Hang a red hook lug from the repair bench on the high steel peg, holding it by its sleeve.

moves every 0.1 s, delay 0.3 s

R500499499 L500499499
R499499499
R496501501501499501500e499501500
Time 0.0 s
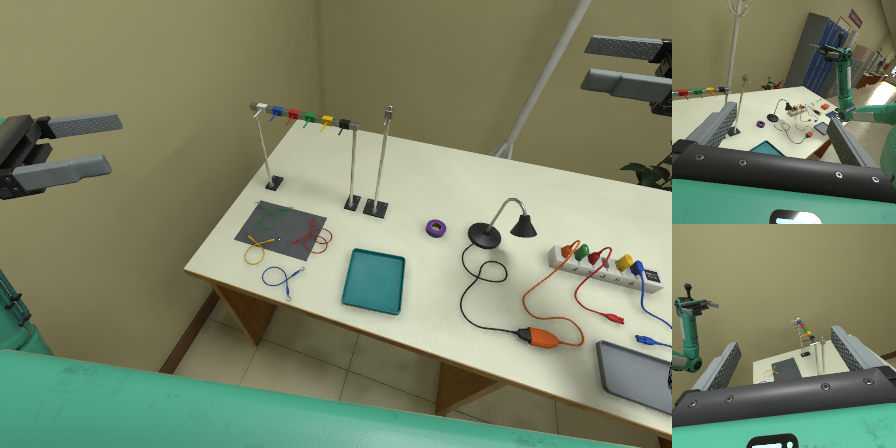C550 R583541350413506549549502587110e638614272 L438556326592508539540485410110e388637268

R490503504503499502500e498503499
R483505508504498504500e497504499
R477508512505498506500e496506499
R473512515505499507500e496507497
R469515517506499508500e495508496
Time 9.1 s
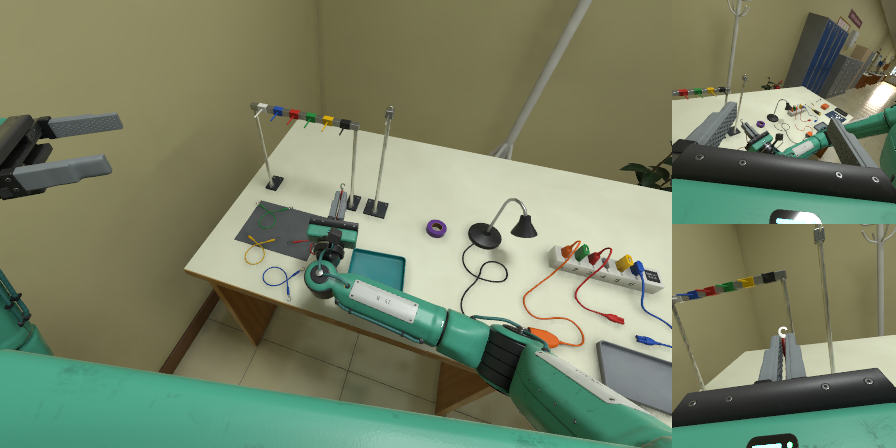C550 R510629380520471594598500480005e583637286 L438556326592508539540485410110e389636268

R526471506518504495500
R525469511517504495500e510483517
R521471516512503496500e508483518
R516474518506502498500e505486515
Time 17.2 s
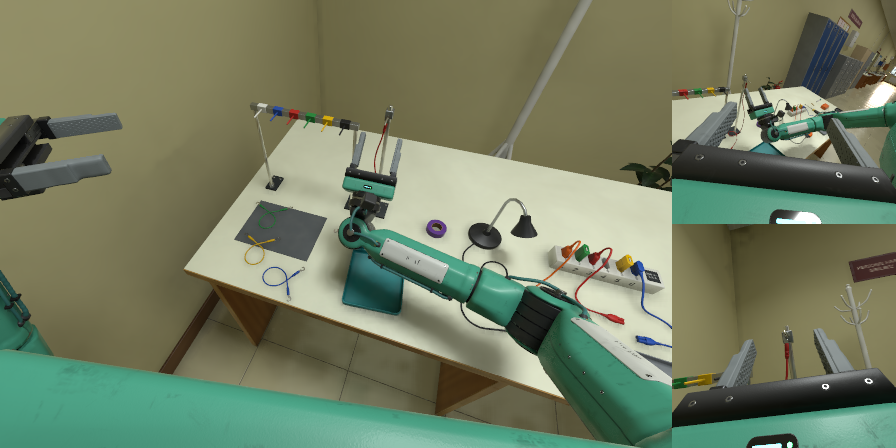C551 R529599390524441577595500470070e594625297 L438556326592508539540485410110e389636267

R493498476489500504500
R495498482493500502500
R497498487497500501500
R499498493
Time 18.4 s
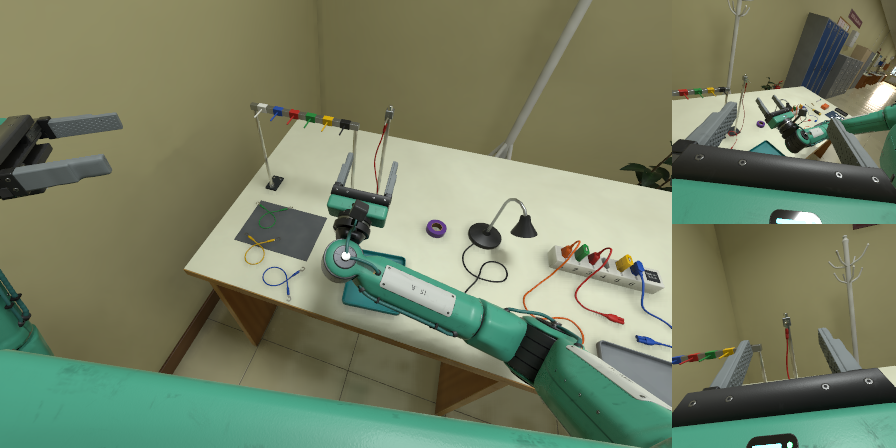C550 R523598372528469591595500470080e592634288 L438556326592508539540485410110e389636267

hold
R501499498
hold
hold
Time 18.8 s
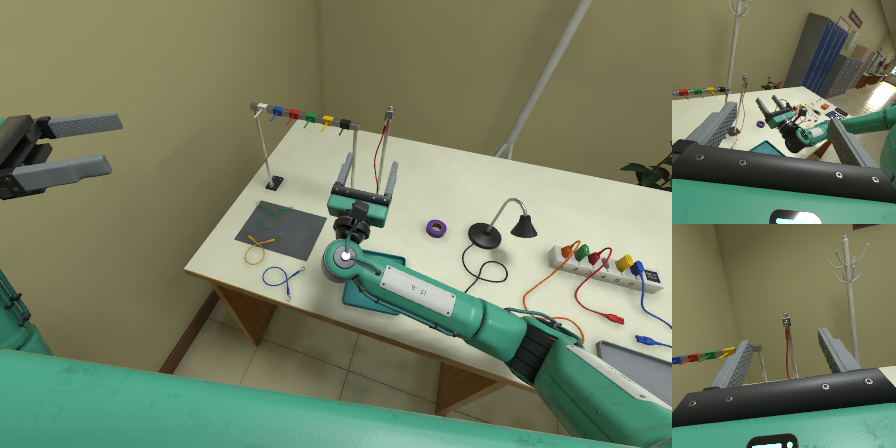C550 R523598372528469591595500470080e592634288 L438556326592508539540485410110e389636267

done
